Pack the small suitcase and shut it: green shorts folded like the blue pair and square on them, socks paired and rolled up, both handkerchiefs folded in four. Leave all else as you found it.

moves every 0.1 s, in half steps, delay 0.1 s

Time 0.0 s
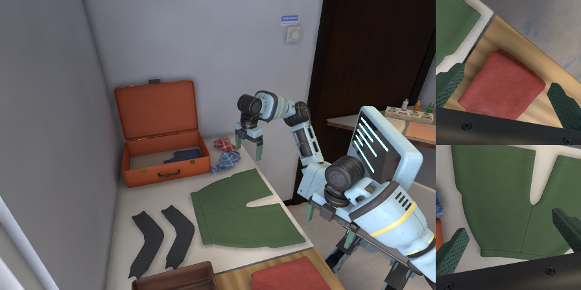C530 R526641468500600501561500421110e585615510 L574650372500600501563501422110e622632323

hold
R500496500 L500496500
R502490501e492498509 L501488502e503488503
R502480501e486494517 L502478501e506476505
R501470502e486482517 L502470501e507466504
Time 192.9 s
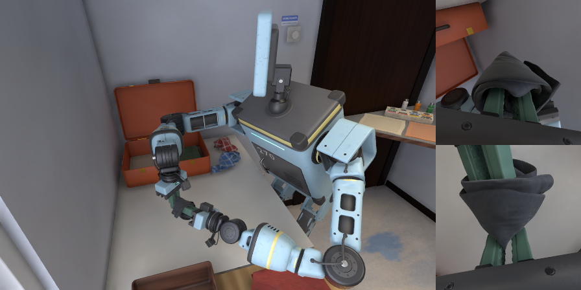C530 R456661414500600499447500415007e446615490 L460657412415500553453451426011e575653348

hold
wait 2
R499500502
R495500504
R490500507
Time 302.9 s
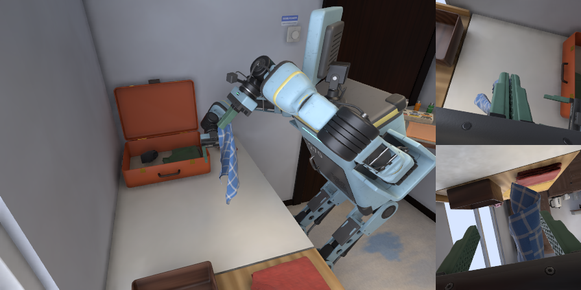C530 R494645464515540410599500517079e530621576 L498589427436575483475500597002e569567371

hold
hold
hold
hold
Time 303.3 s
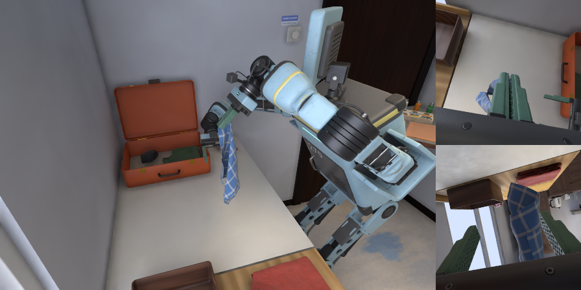C530 R494645464515540410599500517079e530621576 L498589427436575483475500597002e569567371

hold
hold
hold
hold
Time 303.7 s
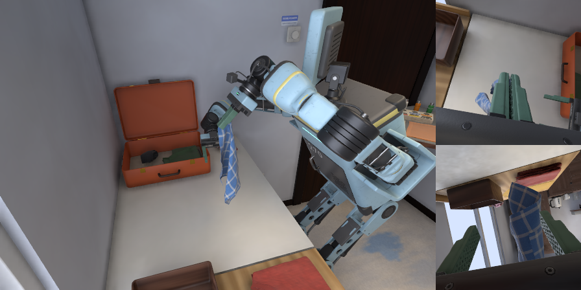C530 R494645464515540410599500517079e530621576 L498589427436575483475500597002e569567371

hold
hold
hold
hold
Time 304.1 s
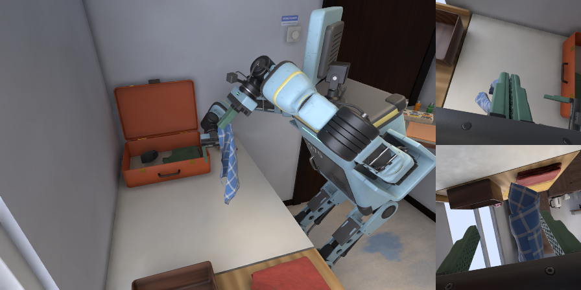C530 R494645464515540410599500517079e530621576 L498589427436575483475500597002e569567371

hold
hold
R502502499 L504508484500498500500
R504506501502500499500 L507516467500494500500
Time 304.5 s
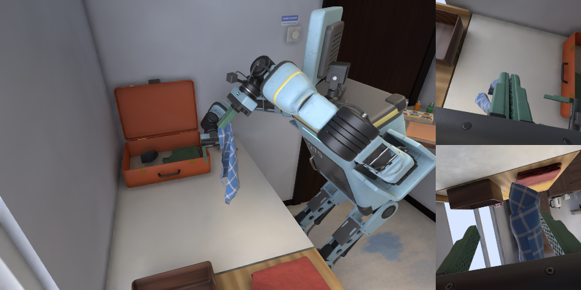C530 R494645464515540410599500517079e530621576 L498590426436575483474500597002e569567370

R507510502 L508524451501490498500
R509510501502502501500 L510530445501488496500
R509512503 L512532442501486496500
R509512503 L512532442501484496500
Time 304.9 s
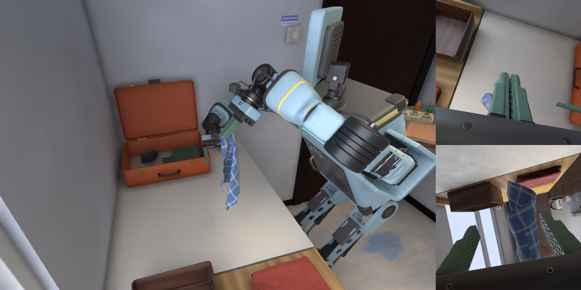C530 R496648464514542410599500516079e531621578 L500596415439576478466500594002e572571362

R511514503502500499500 L512534442501484496500e519512465
R511514503 L512536442501484496500
R511516503504502501500 L515540445503482495500
R514522504 L514546450502480493500
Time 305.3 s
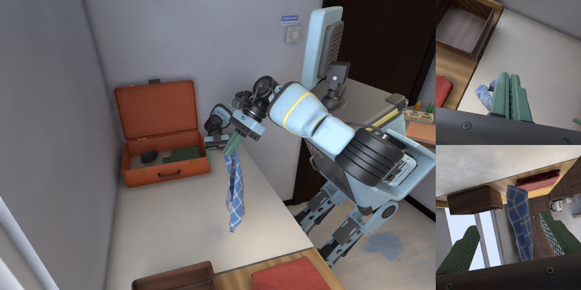C530 R499651465514544411599500515079e532622579 L503604402445578472454500589002e575575355

R516524504504504501500 L514548456502484493500
R518530505504504501500 L515552460503486495500
R516530504504504501500 L514554479503488495500
R512530505506504500500e504494505 L509552501503490495500
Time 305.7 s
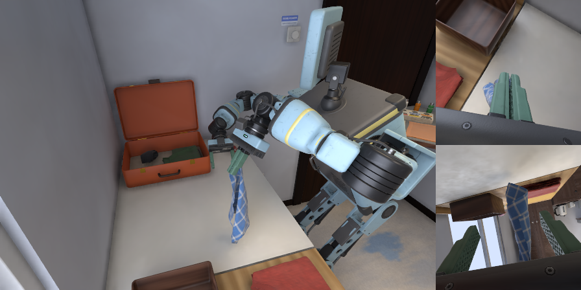C530 R502657466511546412599500512079e534622581 L506615394451581468445500584002e576580350

R508524506504504501500 L501544529
R504516505502502501500 L495532552e472496532
R504514505502500499500 L494524562
R501510504502502499500 L495520564
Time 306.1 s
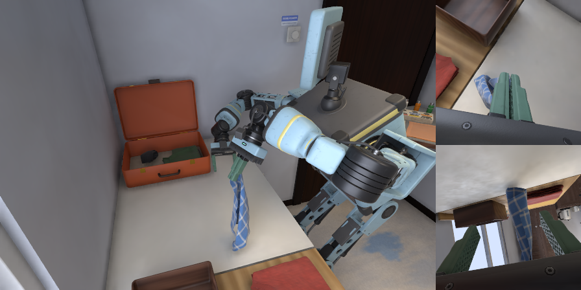C530 R503661467509548413599500511079e535622581 L506622404453582467443500582002e571580355

R501510504502502499500 L494522562
R501510504502500501500 L492522563
R501514504504500501500 L494522562
R501514504 L493524561
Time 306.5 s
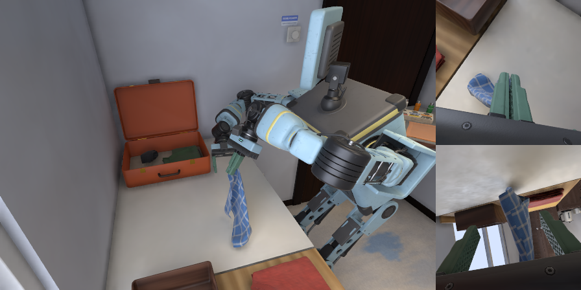C530 R504663468509550414599500510079e535622582 L504627417453582467443500582002e563581366

R501512504502502499500 L493524561
R502512506502502499500 L493524561
R504514505502502501500 L494524562e476504551
R503514503502502501500 L495522560e480502550
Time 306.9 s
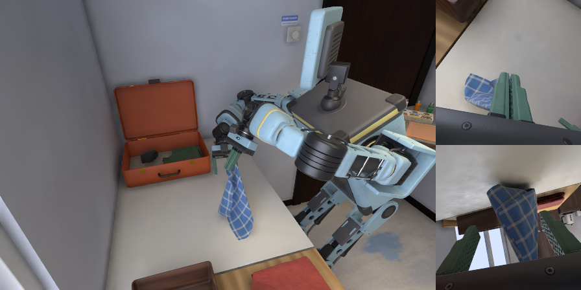C530 R504666468507552415600500509079e536622582 L503632430453582467443500582002e557583377

R501512504 L496518549
R501508502502500499500 L496514535
L497506518
hold
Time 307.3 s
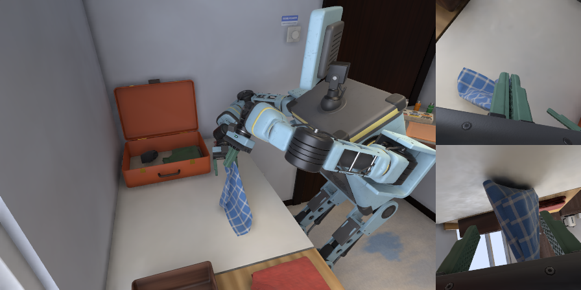C530 R504668469507553415600500508079e536623582 L502635438453582467443500582002e554584384

L502500499
hold
hold
hold
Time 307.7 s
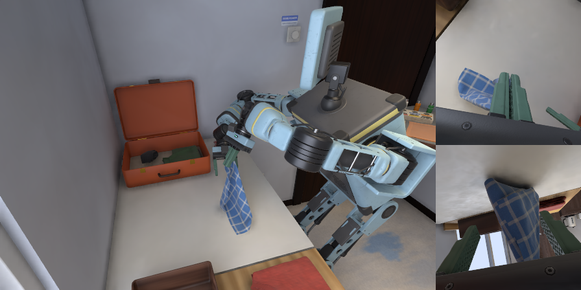C530 R504668469507553415600500508079e536623582 L502635438453582467443500582002e554584384

hold
L500500500
hold
hold
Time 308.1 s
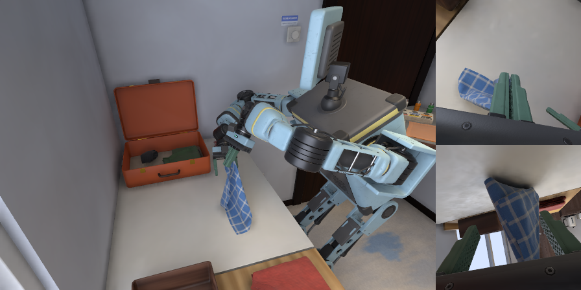C530 R504668469507553415600500508079e536623582 L502635438453582467443500582002e554584384

hold
hold
hold
hold
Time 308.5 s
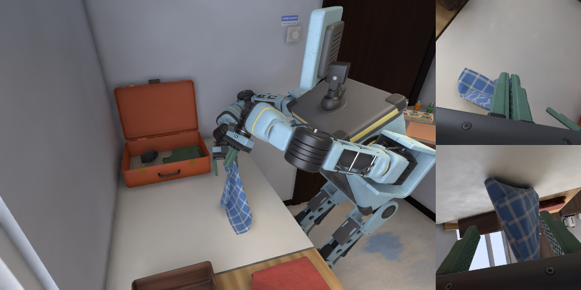C530 R504668469507553415600500508079e536623582 L502635438453582467443500582002e554584384

hold
hold
hold
hold
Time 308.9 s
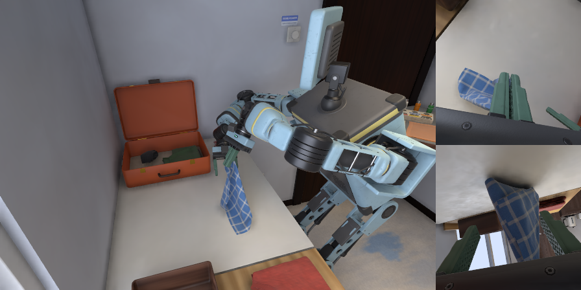C530 R504668469507553415600500508079e536623582 L502635438453582467443500582002e554584384

hold
hold
hold
hold
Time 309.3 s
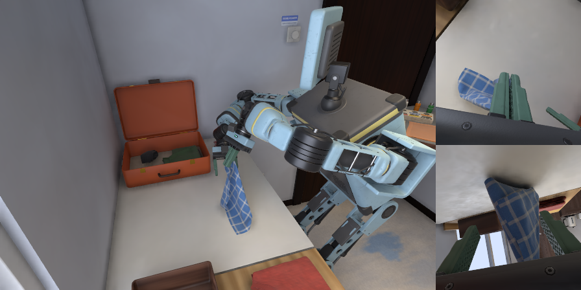C530 R504668469507553415600500508079e536623582 L502635438453582467443500582002e554584384

hold
hold
hold
hold
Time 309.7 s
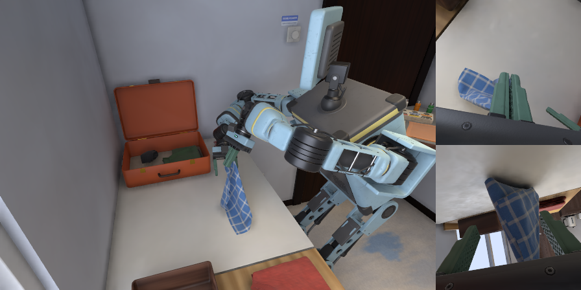C530 R504668469507553415600500508079e536623582 L502635438453582467443500582002e554584384

hold
hold
R487502498504494501476
R471506494507488502500
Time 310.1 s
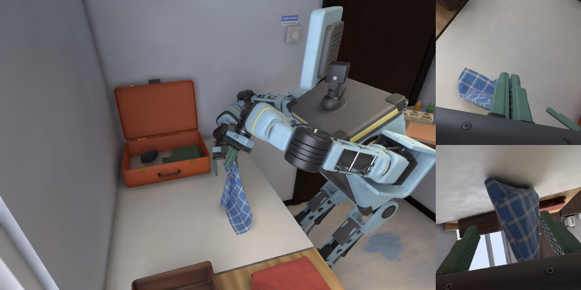C530 R503668469508554416599500510071e535623581 L502635439453582467443500582002e554584384

R459512488509480503500
R452516485513474502500e457502442
R452516485513472502500e454498432
R459518489514470504500
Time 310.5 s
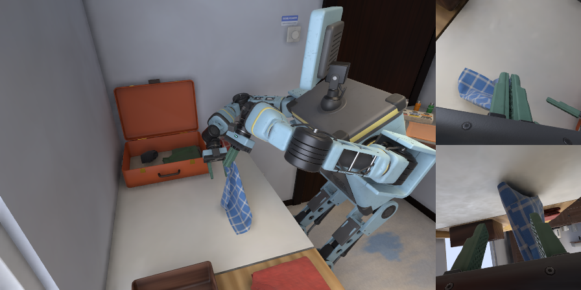C530 R494671466522561424596500527055e526624570 L502635438453582467443500582002e554584384

R474522491514470506500
R480524489511460507500
R499530477509462503500
R510528465508464506500
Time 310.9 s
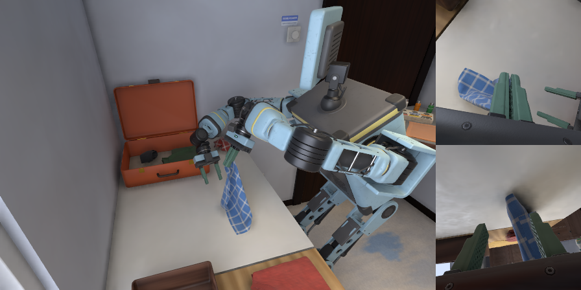C530 R490676463535570437588500548055e520624557 L502635438453582467443500582002e554584384

R516528455506468505500
R515526454506472505500
R513524460506478505500e486502440
R508516472505486503500e491496457
